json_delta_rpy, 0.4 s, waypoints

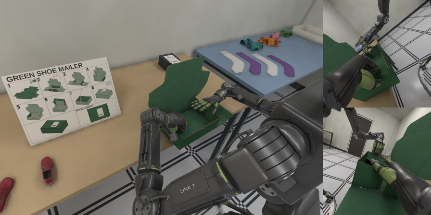R 419 -119 806, -27 55 -79, 13 83 54, 48, tips 68 88 86, 34 145 94, 6 157 98, -23 148 93, -50 125 78. L 375 122 866, 2 -28 -96, -4 96 -28, 16, tips 15 -30 125, 21 -60 125, 4 -62 125, -12 -62 122, -28 -64 109. Base. Camera -10 579 1516, 57 -49 -66, -57 -81 12

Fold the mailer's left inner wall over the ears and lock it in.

{"right": {"position": {"x": -2.1, "y": 0.0, "z": -8.2}, "rotation": {"roll": -0.3, "pitch": 1.1, "yaw": 0.1}, "grip": 0.55, "thumb": {"thumb_x": 1.9, "thumb_y": -4.8, "thumb_z": 2.9}, "index": {"index_x": 0.2, "index_y": 0.9, "index_z": -1.4}, "middle": {"middle_x": 0.1, "middle_y": 0.1, "middle_z": 0.1}, "ring": {"ring_x": -0.2, "ring_y": -0.3, "ring_z": -0.2}, "little": {"little_x": 0.0, "little_y": -2.0, "little_z": 4.0}}, "left": {"position": {"x": 3.1, "y": -6.6, "z": -17.1}, "rotation": {"roll": 5.7, "pitch": 0.7, "yaw": 0.1}, "grip": 0.39, "thumb": {"thumb_x": -0.5, "thumb_y": 8.8, "thumb_z": -1.6}, "index": {"index_x": 0.0, "index_y": -11.9, "index_z": 0.0}, "middle": {"middle_x": 1.0, "middle_y": -13.0, "middle_z": 0.5}, "ring": {"ring_x": 0.0, "ring_y": -10.0, "ring_z": 0.0}, "little": {"little_x": 1.0, "little_y": -10.0, "little_z": 0.0}}}
